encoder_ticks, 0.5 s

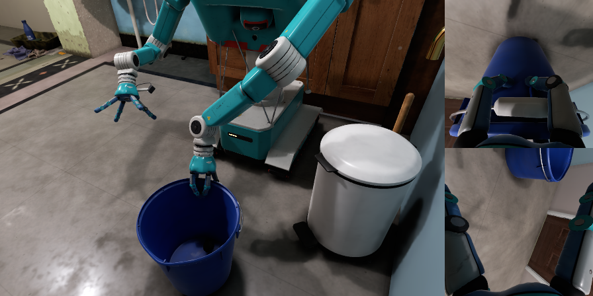R joints 19 37 -1 118 42 -59 37, 529 -288 352, 61 36 -70, 79 -36 50, 126, tips 0 -105 99, 104 0 101, 0 104 100, -104 0 101. L joints 97 13 -113 61 51 -55 72, 598 55 210, 45 15 -88, -81 48 -34, 16, tips 0 23 121, 20 0 121, 0 -6 124, -3 0 123. Torso joints 9. Camera 1060 454 871, -65 -43 -62, -51 86 -7
2269,2467,2035,3396,2523,1378,2465,126,0,-105,99,104,0,101,0,104,100,-104,0,101,3156,2198,760,2740,2628,1421,2870,16,0,23,121,20,0,121,0,-6,124,-3,0,123,9

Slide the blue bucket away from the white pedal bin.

2268,2467,2035,3396,2523,1379,2465,126,0,-105,100,105,0,99,0,105,98,-105,0,99,3157,2194,759,2738,2629,1414,2867,1,0,12,118,5,-1,115,-1,21,104,21,-1,109,9
